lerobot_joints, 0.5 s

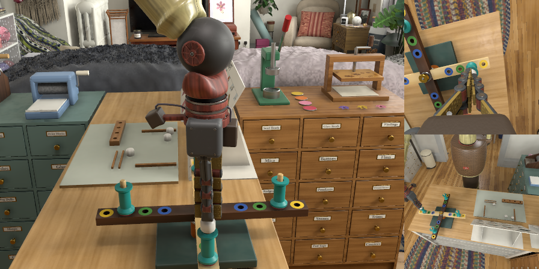R joints 26 52 24 59 5 45 -20, 687 -300 179, 0 6 -100, -16 -99 -6, 0. Torso joints 429. Base. Camera 659 -956 574, 3 93 -37, 100 -4 -1
{"j1.pos": 25.8, "j2.pos": 52.2, "j3.pos": 24.5, "j4.pos": 59.1, "j5.pos": 4.6, "j6.pos": 45.3, "j7.pos": -20.1, "grip.pos": 0, "t1.pos": 428.8, "forward.pos": 0.0, "left.pos": 0.0, "turn_left.pos": 0.0}

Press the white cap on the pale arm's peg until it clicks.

{"j1.pos": 26.3, "j2.pos": 54.8, "j3.pos": 24.2, "j4.pos": 57.4, "j5.pos": 6.0, "j6.pos": 45.6, "j7.pos": -21.6, "grip.pos": 0, "t1.pos": 428.4, "forward.pos": -0.1, "left.pos": 0.1, "turn_left.pos": 0.0}
